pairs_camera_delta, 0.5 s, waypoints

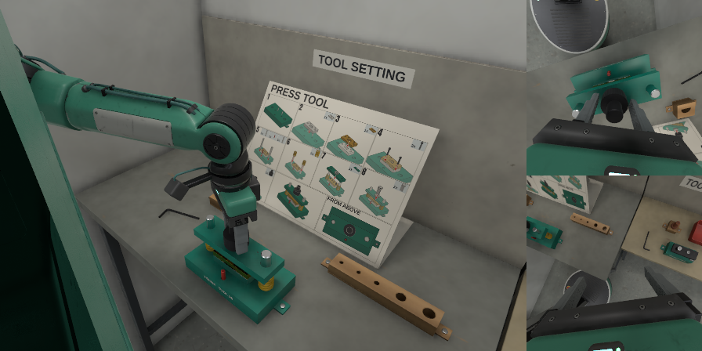R 285 143 244, 7 51 85, 99 8 -13, 110. L -51 107 622, 1 81 58, -38 -53 76, 57. Base. Camera 555, 0 -83 -56

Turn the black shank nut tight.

R: position x=+0 y=+0 z=+0 | L: position x=+0 y=+0 z=+0 rotation rx=-0.6 ry=-35.8 rz=-25.7 grip=-29 | base forward=+0 left=+0 turn_left=+0.0
